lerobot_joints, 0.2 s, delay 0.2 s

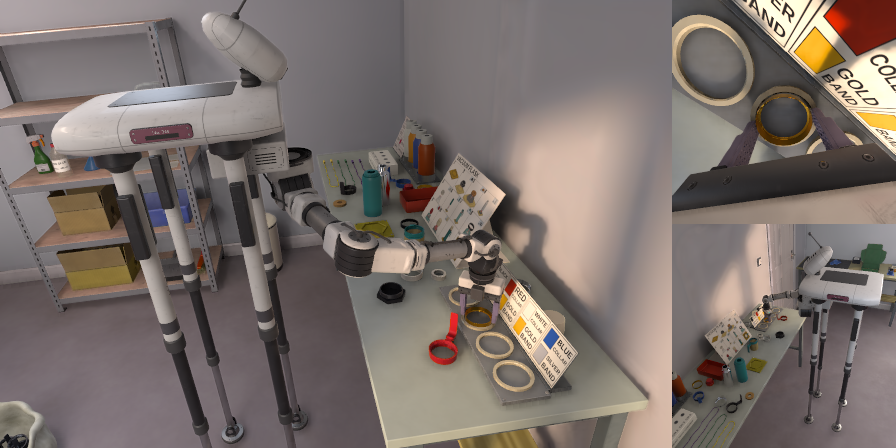R joints 75 86 -102 93 85 -78 -33, 713 -254 833, 0 0 -100, 79 -61 0, 75. Torso joints 687. Base. Camera 257 -1208 1669, 7 88 -46, 99 -12 -8
{"j1.pos": 74.5, "j2.pos": 85.7, "j3.pos": -102.0, "j4.pos": 92.7, "j5.pos": 84.8, "j6.pos": -78.2, "j7.pos": -33.1, "grip.pos": 68, "t1.pos": 686.9, "forward.pos": 0.0, "left.pos": 0.0, "turn_left.pos": 0.0}

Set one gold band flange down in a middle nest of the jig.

{"j1.pos": 74.4, "j2.pos": 85.4, "j3.pos": -102.1, "j4.pos": 92.6, "j5.pos": 84.6, "j6.pos": -78.1, "j7.pos": -33.1, "grip.pos": 77, "t1.pos": 686.8, "forward.pos": 0.0, "left.pos": 0.0, "turn_left.pos": 0.0}
